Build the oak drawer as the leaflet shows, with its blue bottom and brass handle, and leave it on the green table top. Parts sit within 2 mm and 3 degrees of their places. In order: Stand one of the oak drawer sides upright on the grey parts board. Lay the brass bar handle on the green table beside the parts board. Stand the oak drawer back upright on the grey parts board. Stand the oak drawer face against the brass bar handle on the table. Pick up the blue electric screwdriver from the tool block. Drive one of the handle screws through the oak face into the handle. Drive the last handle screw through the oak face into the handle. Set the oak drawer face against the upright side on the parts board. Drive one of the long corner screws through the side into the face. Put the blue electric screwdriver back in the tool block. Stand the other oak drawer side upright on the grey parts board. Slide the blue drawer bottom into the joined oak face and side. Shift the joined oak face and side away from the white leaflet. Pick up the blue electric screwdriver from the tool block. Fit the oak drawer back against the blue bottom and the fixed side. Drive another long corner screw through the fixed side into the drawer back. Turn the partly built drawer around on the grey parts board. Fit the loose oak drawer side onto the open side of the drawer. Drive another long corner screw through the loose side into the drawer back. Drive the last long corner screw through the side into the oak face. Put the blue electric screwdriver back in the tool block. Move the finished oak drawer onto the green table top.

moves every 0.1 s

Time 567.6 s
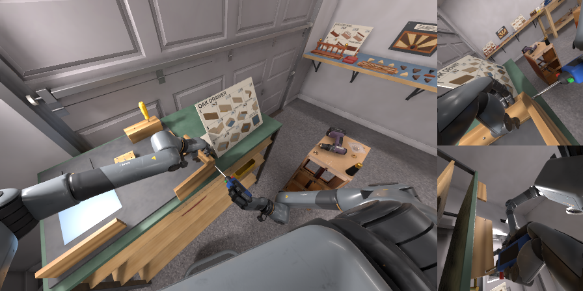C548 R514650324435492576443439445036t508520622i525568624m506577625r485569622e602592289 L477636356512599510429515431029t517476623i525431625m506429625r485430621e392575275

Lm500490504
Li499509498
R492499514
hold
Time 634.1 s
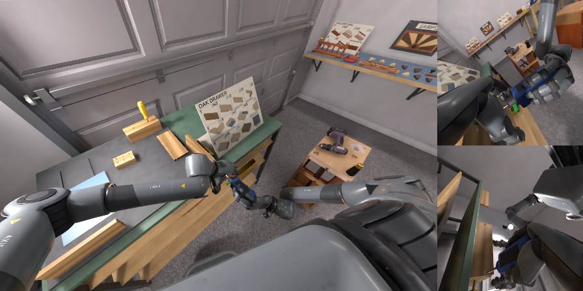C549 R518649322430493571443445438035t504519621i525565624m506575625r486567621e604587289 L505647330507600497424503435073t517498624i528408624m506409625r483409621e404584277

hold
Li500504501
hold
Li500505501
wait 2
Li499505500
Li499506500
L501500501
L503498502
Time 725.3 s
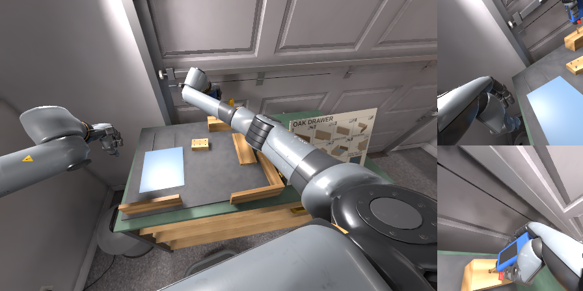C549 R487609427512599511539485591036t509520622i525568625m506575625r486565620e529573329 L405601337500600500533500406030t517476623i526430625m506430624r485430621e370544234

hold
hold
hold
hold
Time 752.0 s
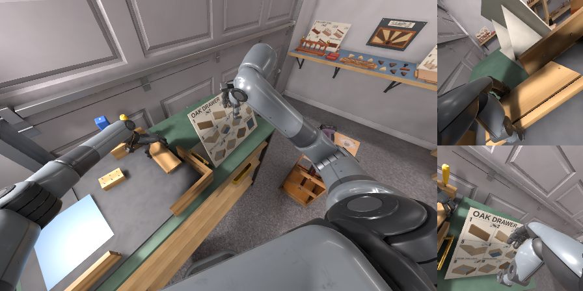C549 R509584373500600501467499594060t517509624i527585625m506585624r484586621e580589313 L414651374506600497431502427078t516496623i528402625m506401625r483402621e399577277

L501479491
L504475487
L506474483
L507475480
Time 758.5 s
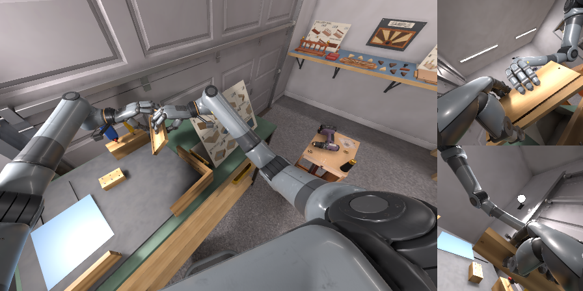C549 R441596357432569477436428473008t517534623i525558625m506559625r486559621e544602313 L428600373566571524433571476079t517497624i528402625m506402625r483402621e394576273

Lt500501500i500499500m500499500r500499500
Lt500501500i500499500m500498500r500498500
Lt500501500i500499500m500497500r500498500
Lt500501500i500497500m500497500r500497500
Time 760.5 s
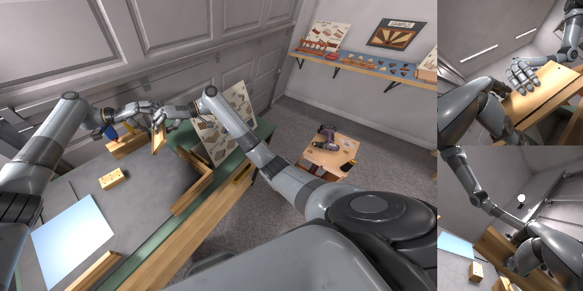C549 R441597357432569477436428474008t517534623i525559625m506558625r487557621e544602313 L427599372566571524433571476096t517510623i529397624m506396625r482396621e394575273

R500501502499505498500 L488491495500500501500
R500502503498509495500 L481491491499499503500t500494501i500503500m500502500r500502500
R499504504498513491500 L473495487497497506500t500488501i499509500m500507500r501508500
R499507506497517489500 L465501482495495508500t500485501i499513500m500512500r501512500e479492479
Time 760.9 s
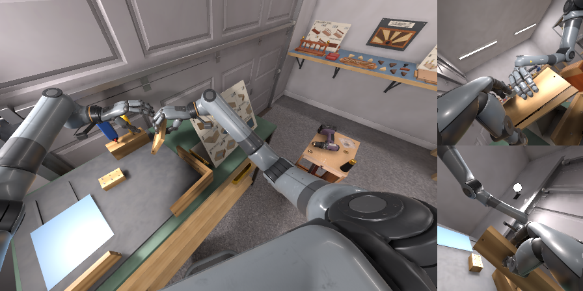C549 R441599360436575484426434487008t517534623i525559625m506558625r487557621e547603312 L418597368561576523430565472083t517501624i528404625m506401625r483401621e389574269

R498507507497520488500 L459509478493493511500t499488500i499512500m500512500r501512500e477491474
R498508507496521487500 L454516475491492514500t499488500i499512500m500512500r501512500e478491471
R498507507496520487500 L452519474491491515500t500493500i499510500m500512500r501512500e479488472
R498507508497520488500 L452520475491491515500t500494500i500505500m500505500r500505500
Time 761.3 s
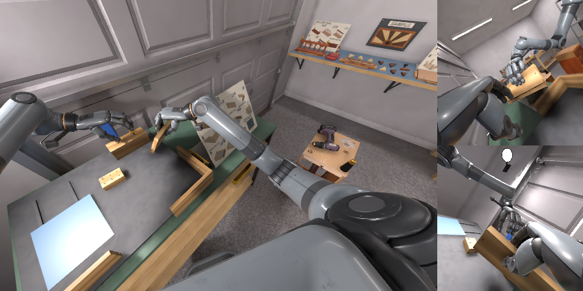C549 R440603363449586496415450514008t517534623i525559625m506558625r487557621e551604312 L397604357542589519423546455055t517488624i527418625m506416625r484417621e380569257

R497507508497521488500 L452520475491491515500i500503500m500505500r500505500
R497507508497522487500e488503498 L453520475491491515500t500495500i500503500m500501500r500502500
R497507509497523486500 L452521474490491516500t500501500i500501500m500502500
R496508510496524485500 L453521475490491516500t500495500i500504500m500502500
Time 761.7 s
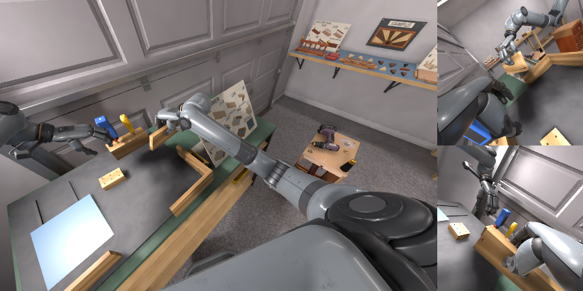C549 R440606368466594504416468545008t517534623i525559625m506558625r487557621e547604312 L376613346518598510423521440050t517486624i527420625m506418625r484419621e374565248

R496510511496525484500 L457519477491492514500t500501500i500499500
R496510512496526483500 L463517480493493512500t500501500i500499500e495491490
R497509511496525484500 L472512486495495509500
R498508510496522486500 L482507491496497506500
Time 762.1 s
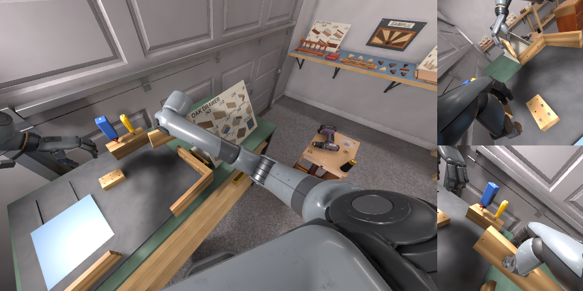C549 R439611372490599505433490574008t517534623i525559625m506558625r487557621e535601314 L361620338503600502427503432049t517486624i527420625m506420625r484419621e373562243

R498506507497516489500 L492503495498498504500
R499504505499511492500e487488507 L498500498
R500501502500506496500e495492506
hold
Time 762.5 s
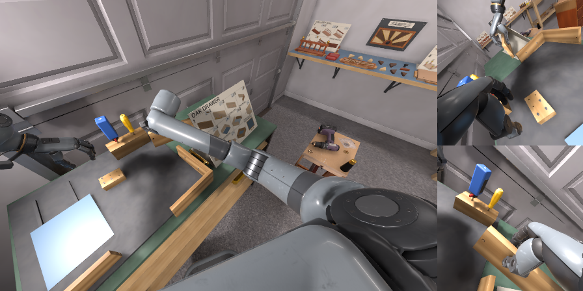C549 R438613374500600503444498583008t517534623i525559625m506558625r487557621e529596316 L360620337500600500428500431050t517486624i527420625m506420625r484419621e372561242

hold
hold
R500500500 L500500500
B500500509
B500500526
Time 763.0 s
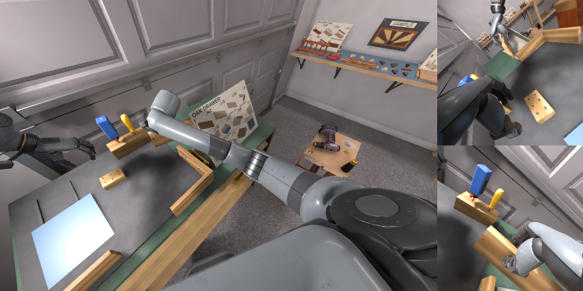C549 R438613374500600502444498583008t517534623i525559625m506558625r487557621e530596315 L360620337500600500427500431050t517486624i527420625m506420625r484419621e372561243

L499499498 B501500546
R497498497 B501500559
L497501497 B501500562
R498499498 L499501498 B501500557
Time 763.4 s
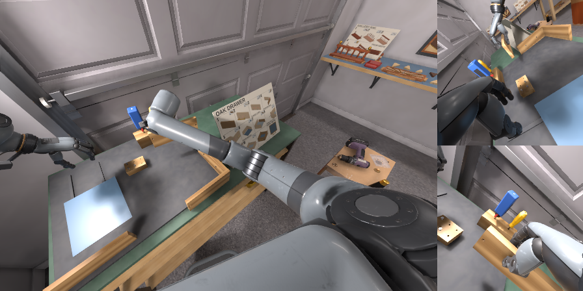C549 R438613374500600503444498583008t517534623i525559625m506558625r487557621e532596315 L360621337500600500427500431050t517486624i527420625m506420625r484419621e373561245

Rt506543475m500486493r501492496 B501500543
L503498501 B500500525
R504499502 L504498502
R504499502 L503499503
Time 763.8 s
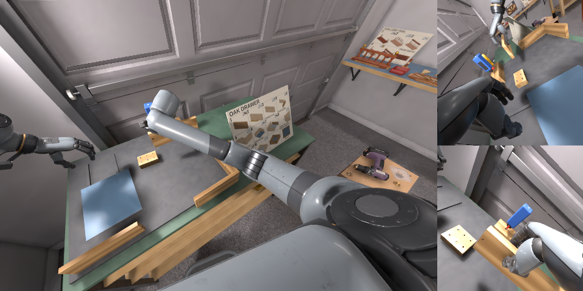C549 R438613374500600503444498583008t517534623i525559625m506558625r487557621e529596316 L360620337500600501427501431050t517486624i527420625m506420625r484419621e372561242

hold
L500500500
hold
hold
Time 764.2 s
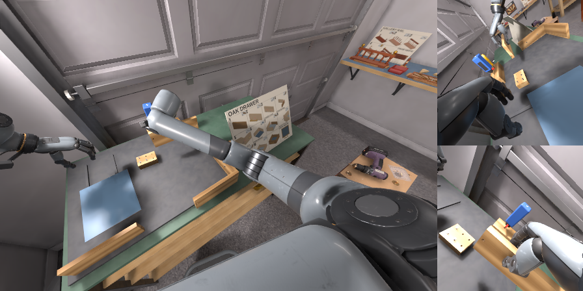C549 R439613374500600503444498583008t517534623i525559625m506558625r487557621e529596316 L360620337500600500427500431050t517486624i527420625m506420625r484419621e372561242

hold
hold
R499503502 L501504500
R497508504 L500510500
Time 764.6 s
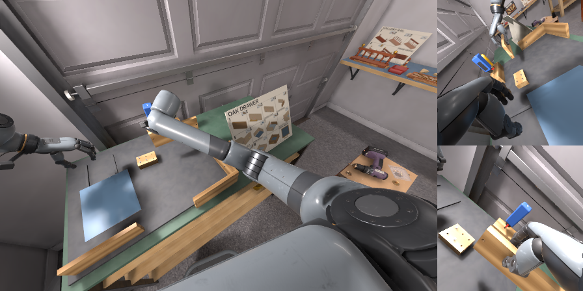C549 R438614375500600503444498583008t517534623i525559625m506558625r487557621e529596316 L360622337500600500427500431050t517486624i527420625m506420625r484419621e372562242

R495514507 L500517499
R493518511e498494504 L500523499
R492523513e498491507 L500529500
R492525514e495493504 L500532500
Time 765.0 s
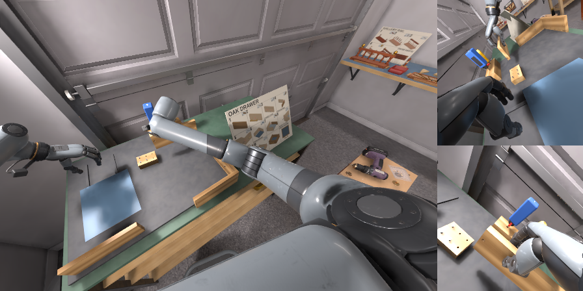C549 R435623380500600502444498583008t517534623i525559625m506558625r487557621e528594317 L360632337500600500427500431050t517486624i527420625m506420625r484419621e373566244

R494526511e496495502 L500531500
R495524507e498494503 L501528499
R498521504e500498501 L501523499
R499517502e499502499 L501517500
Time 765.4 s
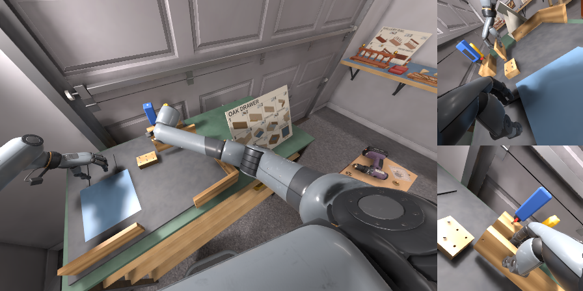C549 R433633383500600502444498583008t517534623i525559625m506558625r487557621e526592318 L360644337500600500427500431050t517486624i527420625m506420625r484419621e376571246

R500512500 L500511500
R501507499 L500507499
R500502499 L500503499
R500500500
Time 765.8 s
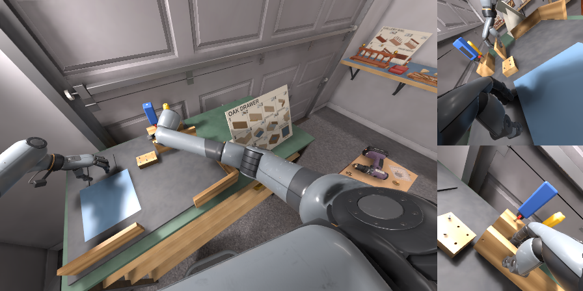C549 R433636382500600502444498583008t517534623i525559625m506558625r487557621e526593317 L360646337500600500427500431050t517486624i527420625m506420625r484419621e376573247

hold
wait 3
R501498499
hold
R501498500
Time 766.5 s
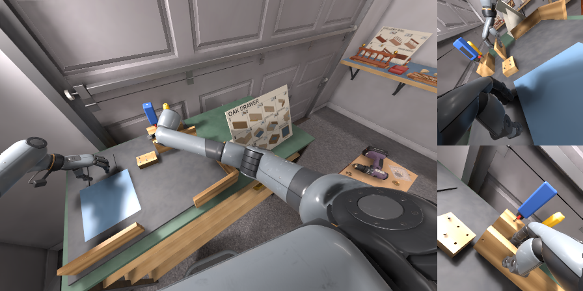C549 R433636383500600502444498583008t517534623i525559625m506558625r487557621e526593317 L360646337500600501427500431050t517486624i527420625m506420625r484419621e376573247

hold
hold
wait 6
R500500500501499500500 L500501500
R499502501503495501500 L500502499
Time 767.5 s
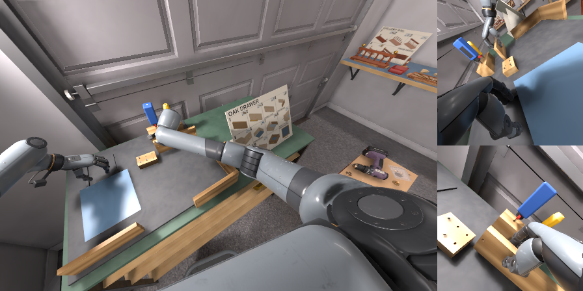C549 R433636383500600503443497582008t517534623i525559625m506558625r487557621e526593317 L360646337500600501427500431050t517486624i527420625m506420625r484419621e376573247

R499503502503494501500 L499503499
R500504501502496500500 L499503499
R500505500 L499503499
R500505499 L499504498
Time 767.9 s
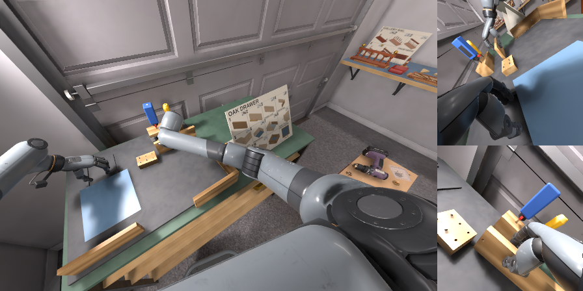C549 R433638383499600506439494579008t517534623i525559625m506558625r487557621e527594317 L359648336500600501427500431050t517486624i527420625m506420625r484419621e377574247

R500505499 L499503499
R500505500
R500504500 L501500500
R500502500
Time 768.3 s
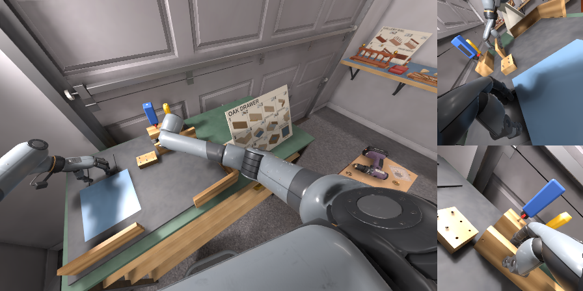C549 R433641383499600506439495579008t517534623i525559625m506558625r487557621e527594317 L359649336500600501427500431050t517486624i527420625m506420625r484419621e377574248

hold
hold
R501499499
hold
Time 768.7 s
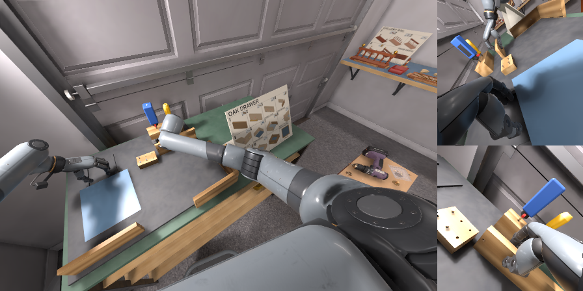C549 R432641383499600506439494579008t517534623i525559625m506558625r487557621e527594317 L359649336500600501427500431050t517486624i527420625m506420625r484419621e377574248

hold
R500499500
hold
hold
L500502500
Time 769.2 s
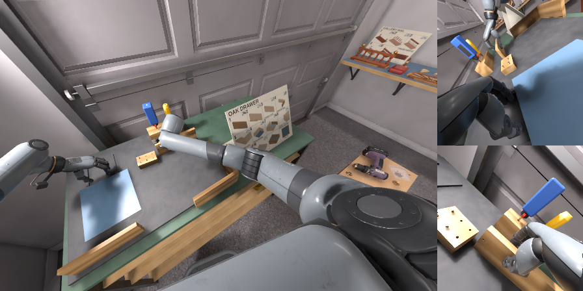C549 R433641383499600506439495579008t517534623i525559625m506558625r487557621e527595317 L359649336500600501427500431050t517486624i527420625m506420625r484419621e377574248

Rt505543476 L500504500
L500505500
L500506499
L500506499
